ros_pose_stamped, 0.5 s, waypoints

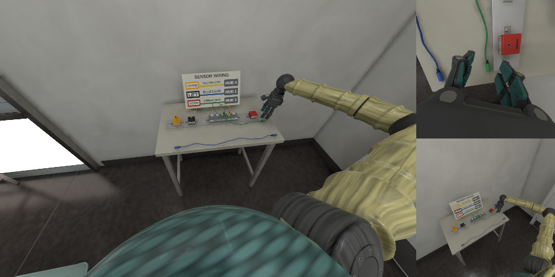R 638 -710 95, 19 5 -98, 77 -62 12, 54. Base. Camera 122 -47 670, 61 -28 -74, -43 -90 -1
pose: {position: {x: 0.6380, y: -0.7100, z: 0.0950}, orientation: {x: 0.896, y: 0.434, z: 0.097, w: 0.020}}
gripper: {position: 0.0543}
base: {forward: 0.0000, left: 0.0000, turn_left: 0.000}

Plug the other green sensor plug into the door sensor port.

pose: {position: {x: 0.6335, y: -0.7174, z: 0.0490}, orientation: {x: 0.817, y: 0.577, z: 0.006, w: -0.004}}
base: {forward: 0.0000, left: 0.0001, turn_left: 0.000}
